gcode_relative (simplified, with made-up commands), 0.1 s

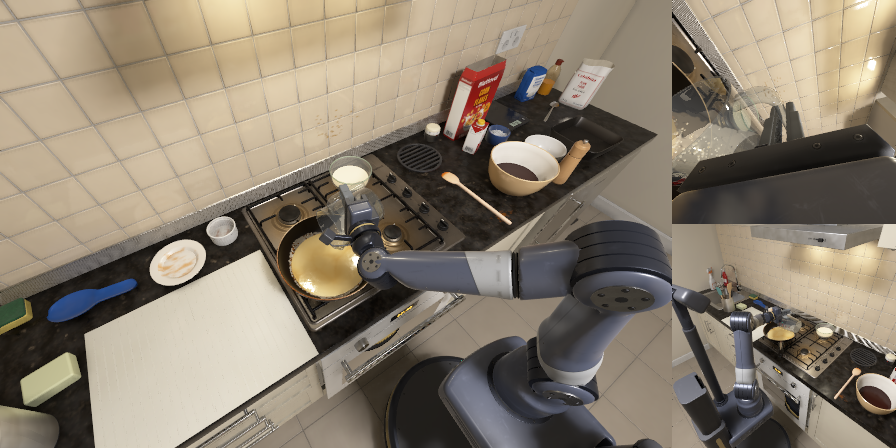R 583 230 281, 98 -19 -2, 2 0 100, 9. Base. Camera 137 483 792, 56 -29 -78, -47 -88 -1

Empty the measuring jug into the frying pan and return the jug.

G91 G1 X0.5 Y-10.7 Z0.4 A4.1 B0.4 C-0.7 S0.0
